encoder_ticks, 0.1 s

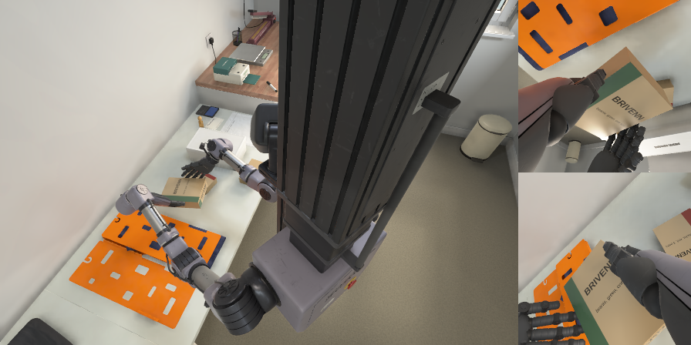R joints 59 -13 42 38 -79 46, 684 60 244, -35 87 -34, 80 8 -60, 30, tips 55 104 74, 30 143 97, 5 154 102, -20 145 97, -44 123 85. L joints 48 6 71 54 -97 149, 703 149 273, 55 -83 -9, 35 14 93, 28, tips 55 -104 74, 30 -142 99, 5 -152 103, -20 -145 97, -44 -123 85. Torso joints 630. Base. Camera -170 291 1259, 52 -38 -76, -62 -78 -4
2723,1895,2521,2486,1152,2570,30,55,104,74,30,143,97,5,154,102,-20,145,97,-44,123,85,2593,2118,2850,2662,944,3746,28,55,-104,74,30,-142,99,5,-152,103,-20,-145,97,-44,-123,85,630,0,0,2048

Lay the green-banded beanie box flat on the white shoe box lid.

2731,1897,2507,2497,1153,2565,28,55,104,74,30,143,97,5,150,105,-20,142,100,-45,122,85,2594,2116,2848,2668,955,3744,26,55,-104,74,30,-142,99,5,-150,106,-20,-145,98,-44,-124,84,630,15,-9,2041
